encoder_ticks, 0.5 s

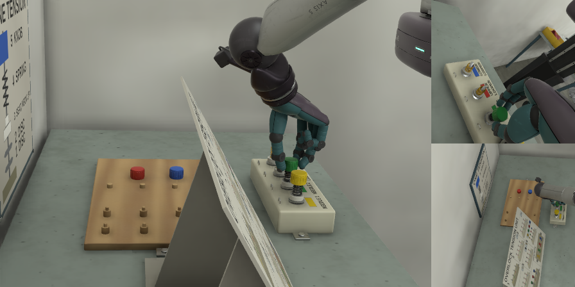R joints -66 79 -55 108 -129 -69 -57, 337 62 77, 0 0 -100, -80 -60 0, 26, tips 15 26 124, 24 67 125, 6 67 125, -10 41 65, -22 40 59. Torso joints 842. Base. Camera 511 1062 423, -4 -95 -30, -100 3 5
1294,2945,1423,3282,582,1260,1404,26,15,26,124,24,67,125,6,67,125,-10,41,65,-22,40,59,842,0,0,2048

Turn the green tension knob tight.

1300,2946,1424,3280,585,1253,1415,17,15,31,124,24,62,125,6,63,125,-10,40,66,-21,39,60,842,0,0,2048
